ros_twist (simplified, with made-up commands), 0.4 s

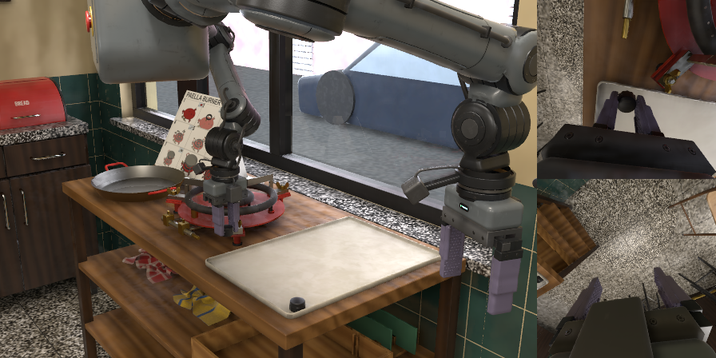R 337 -519 1117, 0 0 -100, 0 -100 0, 94. L 186 226 930, 0 0 -100, 94 35 0, 31. Base. Camera -124 -1126 1484, 28 91 -30, 95 -30 -1

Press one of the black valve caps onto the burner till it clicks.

right_twist: {linear: {x: 0.000, y: 0.000, z: 0.000}, angular: {x: 0.00, y: 0.00, z: 0.00}}
right_gripper: {position: 0.094}
left_twist: {linear: {x: -0.127, y: 0.236, z: 0.025}, angular: {x: 0.00, y: 0.00, z: 0.00}}
left_gripper: {position: 0.000}
cmd_vel: {linear: {x: 0.000, y: 0.000}, angular: {z: 0.000}}
